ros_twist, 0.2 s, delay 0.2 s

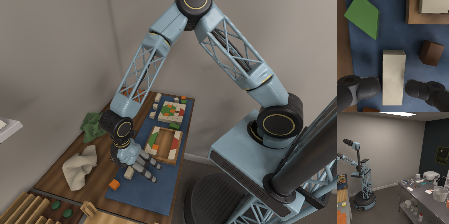R 384 482 40, -3 -3 -100, -84 -54 4, 30, tips 0 -28 158, 30 124 157, 0 25 160, -30 125 156. Camera 16 606 687, 56 -51 -65, -66 -75 3

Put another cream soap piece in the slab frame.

twist: {linear: {x: 0.001, y: 0.002, z: -0.002}, angular: {x: 0.00, y: 0.00, z: 0.00}}
gripper: {position: 0.028}
thumb: {thumb_x: 0.000, thumb_y: 0.006, thumb_z: -0.005}
index: {index_x: 0.000, index_y: 0.000, index_z: 0.000}
middle: {middle_x: 0.000, middle_y: -0.005, middle_z: 0.001}
ring: {ring_x: 0.000, ring_y: 0.000, ring_z: 0.000}
